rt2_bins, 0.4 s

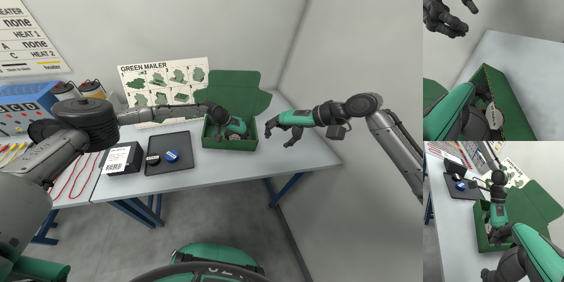R 488 -165 144, 5 8 -100, 53 84 10, 50, tips 15 15 124, 24 80 125, 6 79 125, -10 40 67, -22 39 59. L 583 -27 26, 26 5 -96, -14 99 1, 48, tips 15 -14 124, 24 -77 125, 7 -77 125, -10 -42 56, -22 -42 51. Base. Head 8 42. Camera 129 12 509, 66 10 -75, 14 -99 -2

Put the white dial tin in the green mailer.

0 128 128 128 128 128 128 121 128 128 128 128 128 128 128 128 128 128 128 128 128 128 128 128 128 128 128 128 128 125 127 143 130 129 120 129 128 120 130 128 128 128 128 128 128 128 128 128 128 128
